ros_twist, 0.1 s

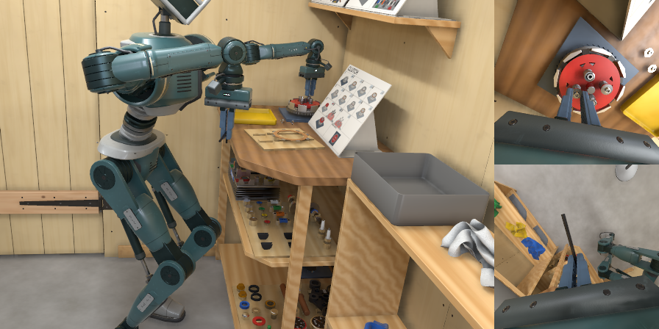R 382 -356 1027, 0 0 -100, -99 -13 0, 4. L 417 680 946, 0 0 -100, -67 -74 0, 16. Base. Camera 758 -1472 1388, -25 90 -35, 95 30 7

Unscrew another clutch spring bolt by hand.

right_twist: {linear: {x: 0.000, y: 0.000, z: 0.000}, angular: {x: 0.00, y: 0.00, z: 0.00}}
right_gripper: {position: 0.000}
left_twist: {linear: {x: 0.000, y: -0.001, z: 0.000}, angular: {x: 0.08, y: -0.05, z: -2.25}}
left_gripper: {position: 0.016}
cmd_vel: {linear: {x: 0.000, y: 0.000}, angular: {z: 0.00}}
